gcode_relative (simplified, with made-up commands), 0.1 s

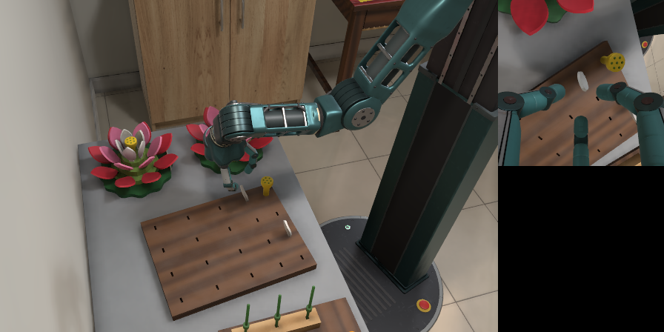R 449 -177 131, -26 5 -97, -28 95 13, 44, tips 0 -30 152, 26 15 152, -26 15 153. Base. Camera 913 504 1057, -40 -55 -74, -83 56 3

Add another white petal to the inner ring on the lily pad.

G91 G1 X-0.7 Y1.2 Z-6.4 A0.0 B0.0 C0.2 S44.1
